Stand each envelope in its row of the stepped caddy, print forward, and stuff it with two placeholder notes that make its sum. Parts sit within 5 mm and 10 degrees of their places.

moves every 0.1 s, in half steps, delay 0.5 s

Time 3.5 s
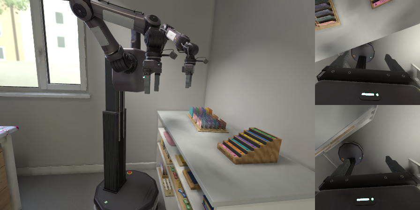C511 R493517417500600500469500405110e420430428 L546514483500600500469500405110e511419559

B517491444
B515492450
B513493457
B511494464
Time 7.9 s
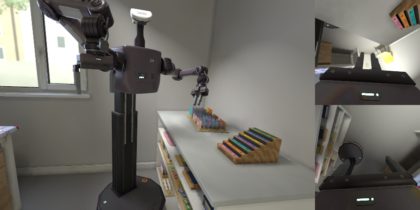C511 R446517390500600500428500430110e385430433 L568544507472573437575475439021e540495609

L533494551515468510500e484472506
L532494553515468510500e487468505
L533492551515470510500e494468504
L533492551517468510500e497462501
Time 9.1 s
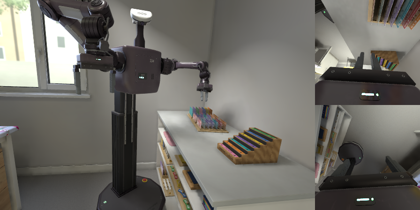C511 R446517390500600500428500430110e385430433 L589541539494588453600508502021e530475613

L530488552515468510500e518458480
L530488552515468510500e520454476
L530490552515468510500e523460476
L529488554517468510500e526464473
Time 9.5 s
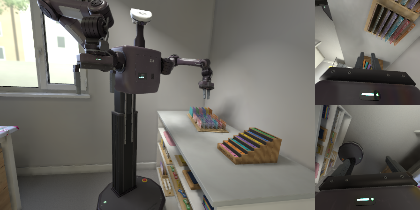C511 R446517390500600500428500430110e385430433 L597539553497593463594515530021e532463610

L528488553517468510500e529468472
L528488551515468510500e531466468
L530488552515468510500e534462461
L528488553515468510500e537468460
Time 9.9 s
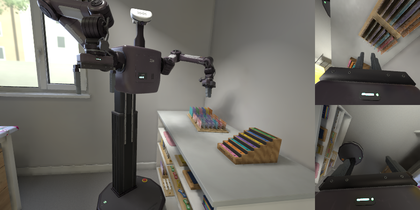C511 R446517390500600500428500430110e385430432 L603537563497596472584517551021e535456607

L527488551515470510500e538474458
L524492547515470510500e541480457
L521494544515468510500e541486457
L517498539515468510500e542492458
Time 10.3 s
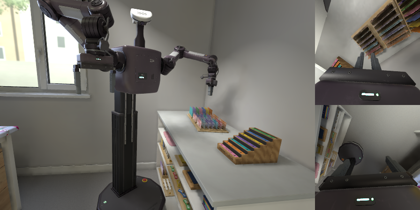C511 R446517390500600500428500430110e385430433 L611534576494599484565516574021e543446598

L515502534515468510500e542502463
L512504530515472510500e540504464
L511508532514480507500e539504461
L518520542516494503500
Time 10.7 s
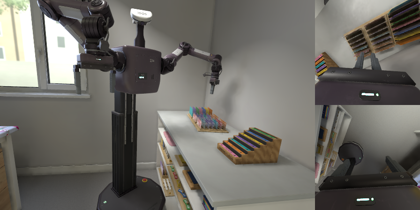C511 R446517390500600500428500430110e385430433 L616533585489599492547512588021e549442591

L521536552519508502500
L521562557523518502500
L520584556526524501500
L515592547526524501500
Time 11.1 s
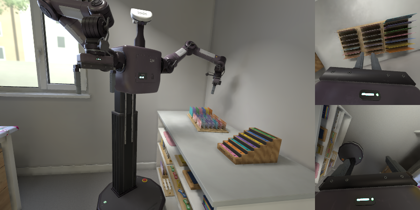C511 R446517390500600500428500430110e385430433 L620534593482598500525504597021e559441583

L510590540526522501500
L507576532523520502500
L506560525520516501500
L503540517512510499500
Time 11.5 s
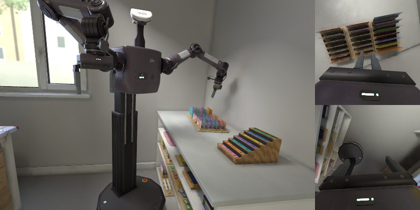C511 R446517390500600500428500430110e385430433 L625545604480597517532490594021e568447576

L500524509507506499500
L498510504
hold
hold
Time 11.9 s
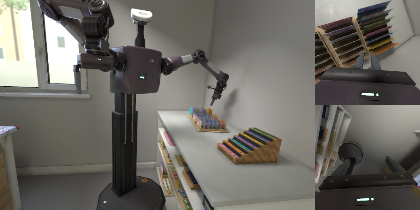C511 R446517390500600500428500430110e385430433 L628563613482591537547475585021e576458572

hold
hold
L496496500
hold
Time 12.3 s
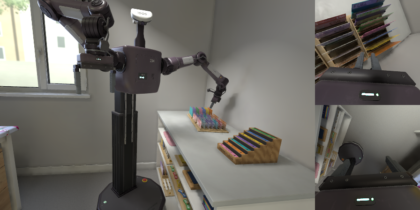C511 R446517390500600500428500430110e385430433 L628568615483589542550471582021e578463570

L496496500
L496496500
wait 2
L494498508496510500500e488496521
L488500516490522502500e480488532
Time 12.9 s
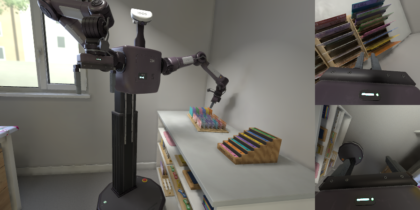C511 R446517390500600500428500430110e385430433 L628568615483589542550471582021e578463571

L482502523486528502500e476478531
L482502524486532502500e476476526
L482502524486534502500
L482502523485534504500
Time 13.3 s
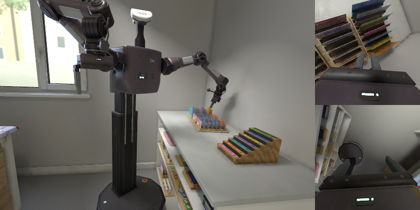C511 R446517390500600500428500430110e385430433 L628568615485590542552472580021e577462573

L482502523485532504500
L482502524484532501500
L482502524484534501500
L480502524486534502500
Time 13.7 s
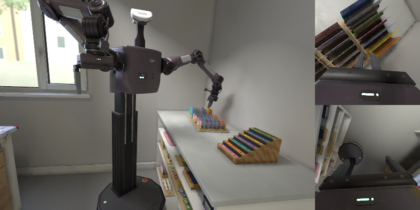C511 R446517390500600500428500430110e385430433 L625569620491593535568480570021e573458578

L480502524486532502500
L482502523485532504500
L482502523485534504500
L480502524484534501500
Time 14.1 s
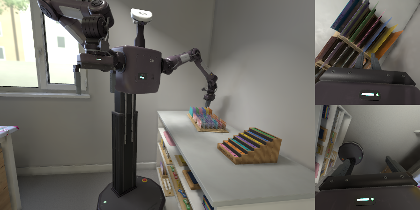C511 R446517390500600500428500430110e385430433 L622570625497597526584489553021e568454582

L480500524484532501500
L480500524486532502500
L482502520488528503500
L487502514490520502500
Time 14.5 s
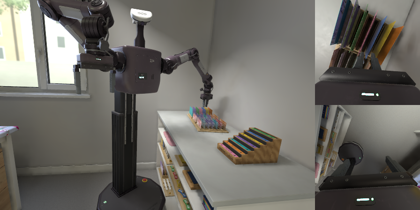C511 R446517390500600500428500430110e385430433 L618571630500599515595496530021e565453584

L492500507496510500500
hold
L497496501500500500500
L497496501
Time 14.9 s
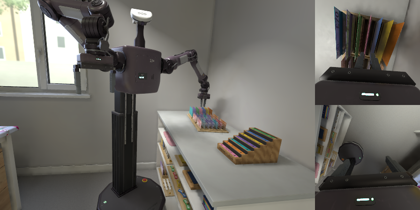C511 R446517390500600500428500430110e385430433 L613572635500600502600500503021e564456588

hold
hold
hold
L496508500
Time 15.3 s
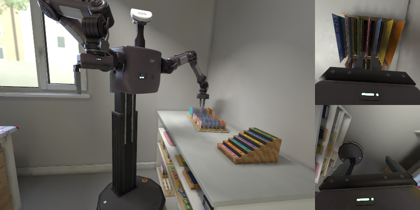C511 R446517390500600500428500430110e385430433 L613572636500600500600500499021e563457589

L494518499
L494530499
L495536502
L495530502
L497518501
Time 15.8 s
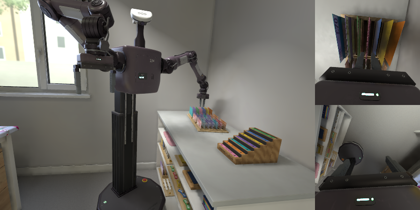C511 R446517390500600500428500430110e385430433 L613572636500600500600500499021e563457589

L498506499
hold
hold
L497498501501498498479
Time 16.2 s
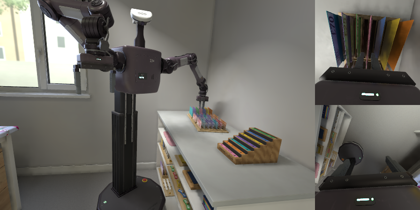C511 R446517390500600500428500430110e385430433 L612579636500600500600500499021e564462590

hold
L497498501500500500500
hold
hold
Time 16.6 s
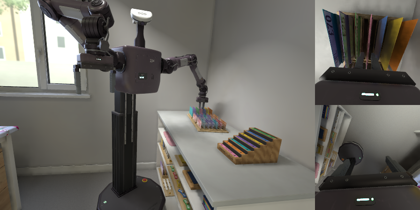C511 R446517390500600500428500430110e385430433 L612581636500600500600500499021e565464590

hold
hold
hold
L498486499
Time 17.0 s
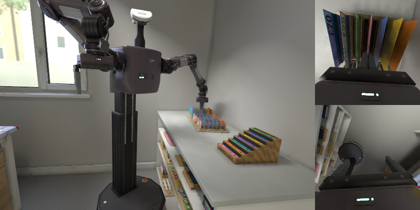C511 R446517390500600500428500430110e385430433 L612581637500600500600500499000e565464590

L498468499
L496442498
L497420496
L497410492
L495414487
L495432482
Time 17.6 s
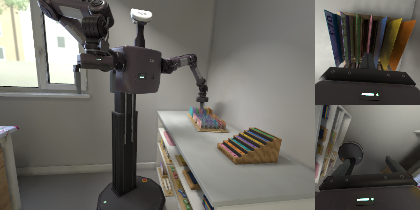C511 R446517390500600500428500430110e385430433 L612579636500600500600500499000e564463590

L497452479498498499500
L496470480500486500500
L496482480499472502500
L495490473499466502500e486484502
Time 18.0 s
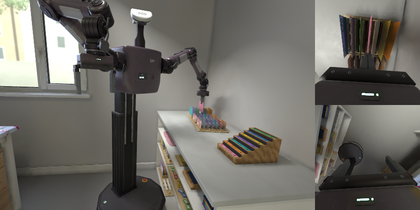C511 R446517390500600500428500430110e385430433 L612562635500600501600500499000e562451587

L494494462500464500500
L493496454501462498500
L493500450500462500500
L494500448500464500500
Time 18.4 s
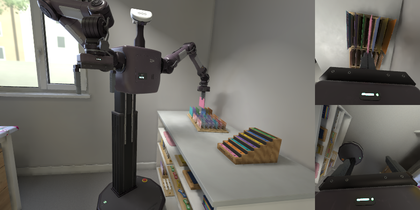C511 R446517390500600500428500430110e385430433 L611553630500600500599500510000e558441583

L494502448500464500500
L494500448500464500500
L494500448500464500500
L494500448498464499500
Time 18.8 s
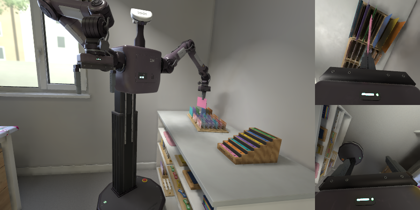C511 R446517390500600500428500430110e385430432 L611552622500600500594500534000e556438583

L494500448498464499500
L494502448500464500500
L491502449500462500500
L491500449500462500500
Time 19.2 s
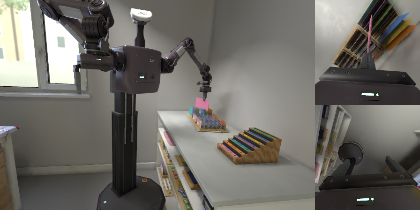C511 R446517390500600500428500430110e385430432 L610553610500600500581500559000e553435582

L494500448500464500500
L494500448500464500500
L494500448500464500500
L494502448500464500500
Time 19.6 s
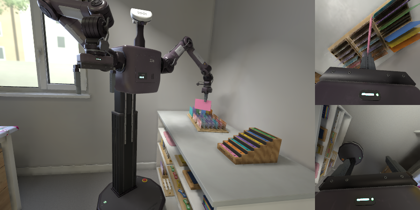C511 R446517390500600500428500430110e385430432 L609554599500600500561500579000e551434583

L494502448500464500500
L493502450500462500500
L493500450499462502500
L494500448498464499500
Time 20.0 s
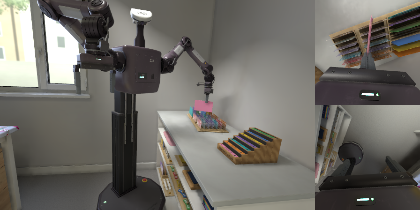C511 R446517390500600500428500430110e385430432 L608554586500600500533500594000e549434584

L494502448498464499500
L494500448500464500500
L494500448500464500500
L494502448500462500500
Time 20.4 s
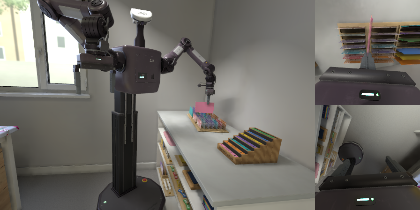C511 R446517390500600500428500430110e385430433 L608555576500600500508500600000e549435586

L493502450500462500500
L493502450500464500500
L494502448500464500500
L495500451500464500500
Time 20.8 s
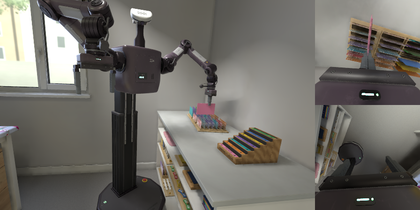C511 R446517390500600500428500430110e385430433 L607555563500600500477500597000e551439588

L493500450500464500500
L494502448500462500500
L494502448500462500500
L495500451500464500500
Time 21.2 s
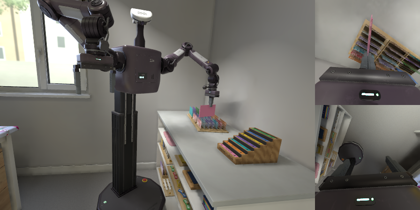C511 R446517390500600500428500430110e385430433 L606556553500600500454500589000e554443589

L493500450500464500500
L493502450500462500500
L495502451500462500500e529528481
L495502451498464499500e526504468
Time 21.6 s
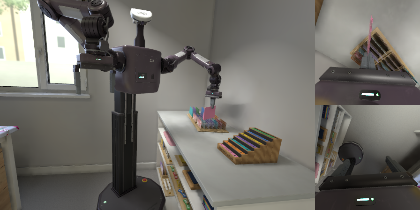C511 R446517390500600500428500430110e385430433 L606556541500600500431500572000e559449589

L494500453500464500500e525500466
L494500457500464500500e522498468
L494500462498464499500e518492467
L495500464498464499500e516488466
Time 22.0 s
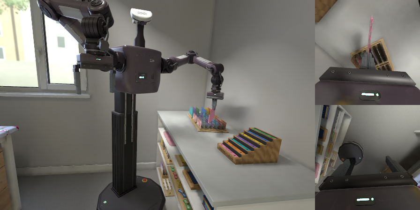C511 R446517390500600500428500430110e385430433 L605557530500600500413500549000e566459587

L496502467500464500500e516490466
L496502471500462500500e513492469
L495500473498462499500
L496500476498464499500
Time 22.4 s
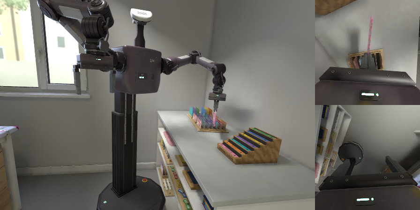C511 R446517390500600500428500430110e385430433 L604557519500600500402500520000e572459579

L496500476500466500500
L495502473500474500500
L496506467500484500500
L497510456
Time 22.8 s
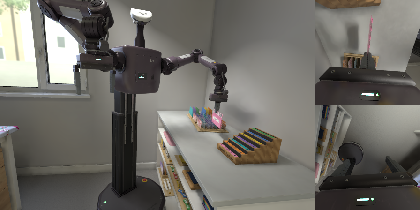C511 R446517390500600500428500430110e385430433 L604558513500600500400500495000e574457574

L495514451
L493516463
L496514480
L498508495
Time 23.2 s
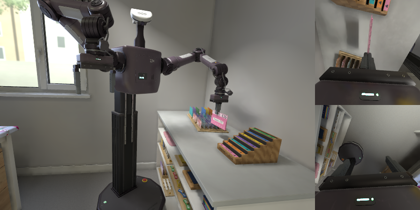C511 R446517390500600500428500430110e385430433 L603559505500600500404500472000e577455566

hold
hold
hold
hold
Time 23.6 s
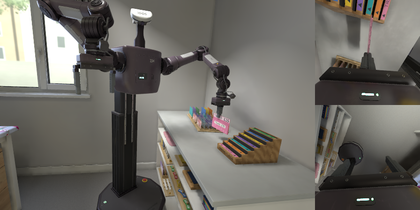C511 R446517389500600500428500430110e385430433 L603562497500600501404500472000e579454558

hold
L499498502
L500498504
hold
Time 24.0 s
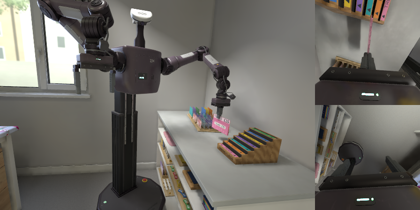C511 R446517390500600500428500430110e385430433 L603563497500600500404500472000e580455557

hold
hold
B503498497
B513492489
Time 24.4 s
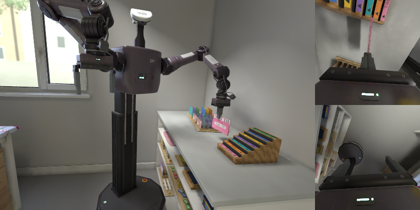C511 R446517390500600500428500430110e385430433 L603563497500600500404500472000e580455557

B525484478
L500500491 B534478470
B538476467
B536477469
